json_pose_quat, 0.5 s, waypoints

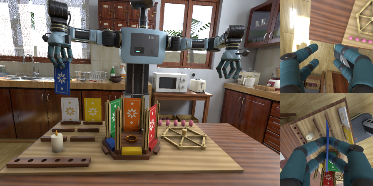R 373 -447 331, 2 -1 -100, -86 51 -3, 0, tips 19 -5 130, 19 9 130, -19 8 131, -19 -6 130. L 444 372 304, 0 0 -100, 0 -100 0, 32, tips 19 24 131, 19 -24 131, -19 -24 131, -19 24 131. Base. Camera 1060 -259 347, -95 24 -20, 23 97 4
{"right": {"position": [0.373, -0.447, 0.331], "rotation": [0.007, -0.495, 0.869, -0.011], "gripper": 0.000, "thumb": [0.019, -0.005, 0.130], "index": [0.019, 0.009, 0.130], "middle": [-0.019, 0.008, 0.131], "ring": [-0.019, -0.006, 0.130]}, "left": {"position": [0.444, 0.372, 0.304], "rotation": [0.001, -1.000, 0.000, 0.001], "gripper": 0.032, "thumb": [0.019, 0.024, 0.131], "index": [0.019, -0.024, 0.131], "middle": [-0.019, -0.024, 0.131], "ring": [-0.019, 0.024, 0.131]}, "base": [0.000, 0.000, 0.000]}

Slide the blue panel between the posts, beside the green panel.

{"right": {"position": [0.508, -0.289, 0.349], "rotation": [0.000, -0.255, 0.967, -0.003], "thumb": [0.019, 0.008, 0.124], "index": [0.019, -0.009, 0.121], "middle": [-0.019, -0.012, 0.120], "ring": [-0.019, 0.011, 0.121]}, "left": {"position": [0.445, 0.372, 0.304], "rotation": [0.000, -1.000, 0.000, 0.001], "index": [0.019, -0.025, 0.131], "middle": [-0.019, -0.025, 0.131]}}
